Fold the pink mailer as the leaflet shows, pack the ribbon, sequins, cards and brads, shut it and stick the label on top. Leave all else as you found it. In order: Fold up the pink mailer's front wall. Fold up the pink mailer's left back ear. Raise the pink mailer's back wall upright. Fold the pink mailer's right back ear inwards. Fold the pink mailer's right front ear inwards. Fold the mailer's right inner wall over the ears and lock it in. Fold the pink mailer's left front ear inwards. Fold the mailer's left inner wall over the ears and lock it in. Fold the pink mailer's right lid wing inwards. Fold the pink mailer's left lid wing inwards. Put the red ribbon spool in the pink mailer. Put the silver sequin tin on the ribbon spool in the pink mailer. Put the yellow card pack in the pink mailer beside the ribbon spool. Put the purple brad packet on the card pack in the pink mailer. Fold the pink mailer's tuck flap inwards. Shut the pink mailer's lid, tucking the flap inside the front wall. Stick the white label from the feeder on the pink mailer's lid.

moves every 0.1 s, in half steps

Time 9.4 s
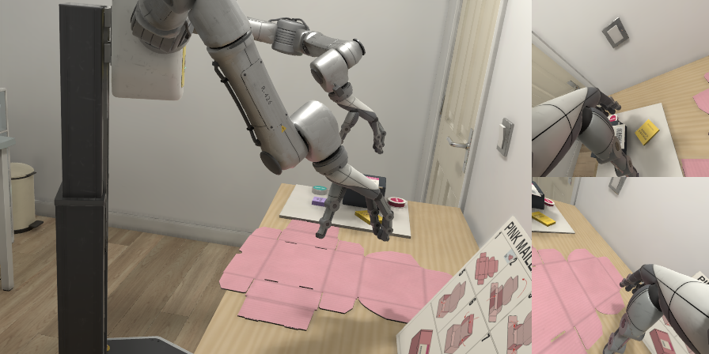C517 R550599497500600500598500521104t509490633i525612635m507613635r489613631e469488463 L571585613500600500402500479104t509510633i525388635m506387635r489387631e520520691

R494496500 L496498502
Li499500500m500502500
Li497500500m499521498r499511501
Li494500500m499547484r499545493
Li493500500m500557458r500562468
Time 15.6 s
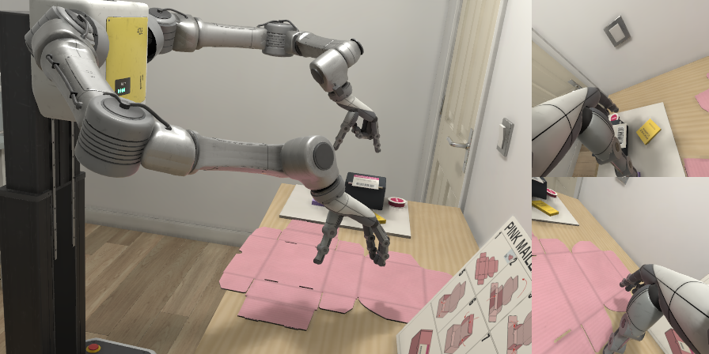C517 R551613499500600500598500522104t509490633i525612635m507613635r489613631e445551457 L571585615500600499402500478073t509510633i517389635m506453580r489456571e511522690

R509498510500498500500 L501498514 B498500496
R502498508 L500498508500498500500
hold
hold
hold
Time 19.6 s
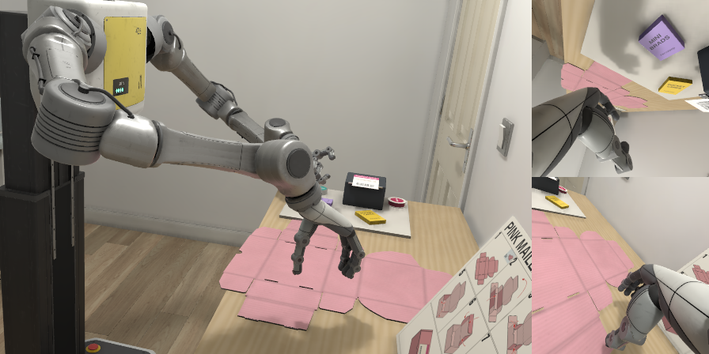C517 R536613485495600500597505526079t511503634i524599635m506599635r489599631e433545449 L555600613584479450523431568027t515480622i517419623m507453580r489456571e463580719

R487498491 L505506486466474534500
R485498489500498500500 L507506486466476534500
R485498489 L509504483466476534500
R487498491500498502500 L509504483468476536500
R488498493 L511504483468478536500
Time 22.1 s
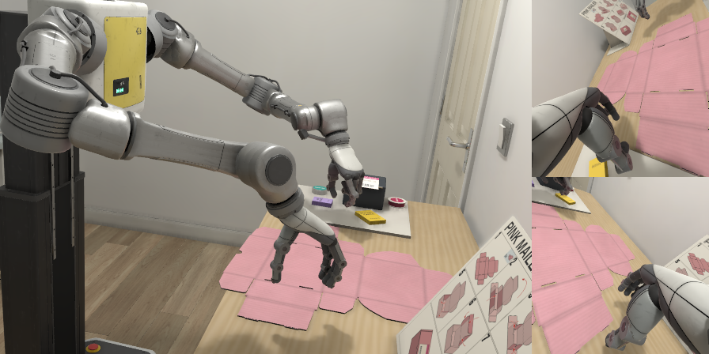C517 R527613476492600501596508529079t511503634i524599635m506599635r489599631e424540445 L560617592502599510450492586027t515480622i517419623m507453580r489456571e503565684

R498496502
hold
hold
L498498502
hold
L496498502
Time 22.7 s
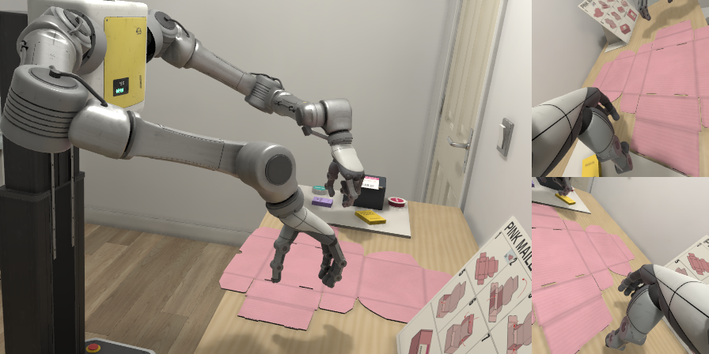C517 R527613476492600501596508529079t511503634i524599635m506599635r489599631e424540445 L558616591492599511449486585027t515480622i517419623m507453580r489456571e504564683

R496496504
hold
hold
hold
R504522502 L504522502
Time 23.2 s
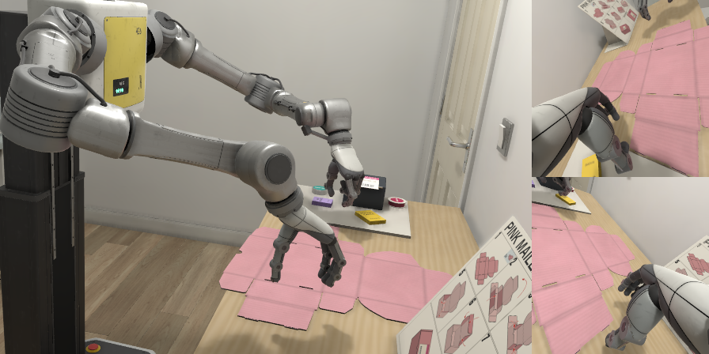C517 R526613476492600501596508529079t511503634i524599635m506599635r489599631e424540445 L558616591492599511449486585027t515480622i517419623m507453580r489456571e504564683

R508546500 L510546499
R510558499 L512558499
R510556499e523532515 L512556499
R506552502e521528515 L506554502
R502548502 L500550502
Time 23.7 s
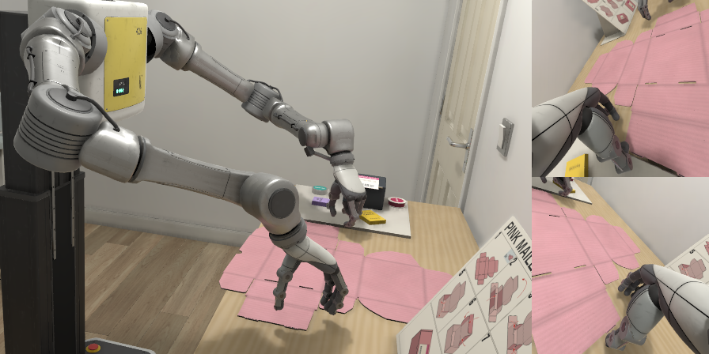C517 R529628476491600501595508529079t511503634i524599635m506599635r489599631e427547448 L561631591492599511449486585027t515480622i517419623m507453580r489456571e502570679

R498542502 L498542502
R498534502 L498534502
R500518502 L498518500
L498506502
hold
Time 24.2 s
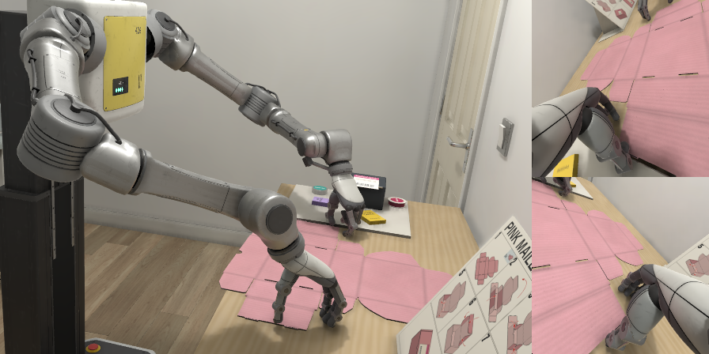C517 R529634476492600501596507529079t511503634i524599635m506597635r489599631e428552449 L561637591492599511449487585027t515480622i517420622m507453580r489456571e501573677

Rm500502501 Li500498502
R496502502
R492500502 L492500504i499498502
R486498505m501503501 L486500505i499497502
R480498507 L480500507
R474498508 L474500508
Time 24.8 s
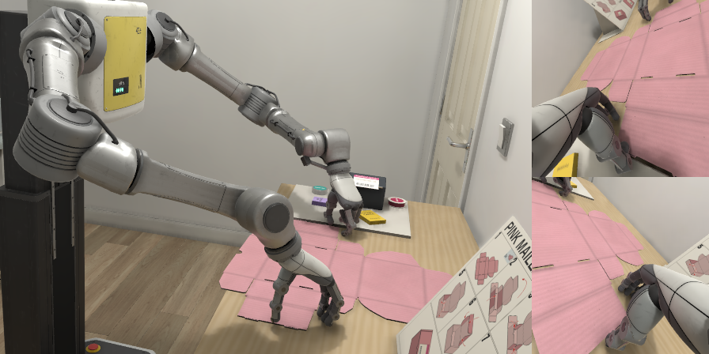C517 R528633476492600500596507529080t511503634i524599635m506601636r489599631e426551448 L560636591493599511449487585028t515480622i516418624m507453580r489456571e500574679

R472500508 L473502510
R472500508 L473502510
R472500508m500498500 L475502510
R476500507 L476502507i500501500
R484500505m500497500 L484502505
